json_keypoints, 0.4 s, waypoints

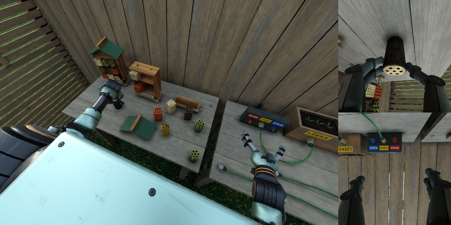R 478 -265 240, 96 -8 -28, 6 100 -7, 126, tips 0 -75 146, 12 74 147, -12 74 147. L 499 610 88, 18 46 -87, -93 37 0, 44, tips 0 31 146, 12 -30 147, -12 -30 147. Base. Camera 117 29 784, 52 22 -83, 40 -92 0
{"right": {"points": [362.9, -255.9, 273.3, 473.4, -338.0, 245.3, 482.3, -192.5, 235.1], "thumb": [0.0, -74.9, 145.6], "index": [11.5, 73.7, 146.7], "middle": [-11.5, 73.7, 146.7]}, "left": {"points": [477.1, 554.6, 191.6, 469.4, 621.9, 87.5, 529.1, 598.5, 87.7], "thumb": [0.0, 31.4, 145.6], "index": [11.5, -30.2, 146.8], "middle": [-11.5, -29.7, 146.5]}, "base": [0.0, 0.0, 0.000]}

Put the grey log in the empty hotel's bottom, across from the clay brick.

{"right": {"points": [363.2, -255.5, 273.4, 473.7, -337.6, 245.3, 482.6, -192.1, 235.1], "index": [11.5, 73.6, 146.8], "middle": [-11.5, 73.6, 146.8]}, "left": {"points": [477.4, 555.1, 198.2, 477.5, 619.3, 94.2, 521.4, 602.3, 94.4], "thumb": [0.0, 5.9, 137.2], "index": [11.5, -10.0, 141.5], "middle": [-11.5, -10.4, 141.2]}, "base": [0.0, 0.1, 0.000]}
